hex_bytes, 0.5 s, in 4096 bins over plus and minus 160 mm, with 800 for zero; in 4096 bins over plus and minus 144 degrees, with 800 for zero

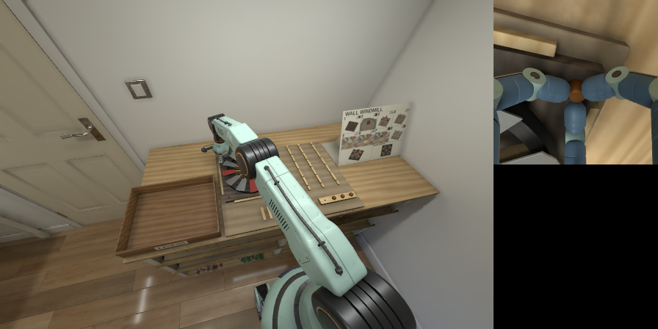R -137 695 628, -3 100 6, 4 -6 100, 12, tips 0 -14 132, 13 7 133, -12 6 132. Base. Head -12 50. Camera 1561, 0 77 64, 100 0 0

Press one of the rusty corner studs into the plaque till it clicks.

8087F97F1800800800F7780080080081380880D7E080A80F800800800800800
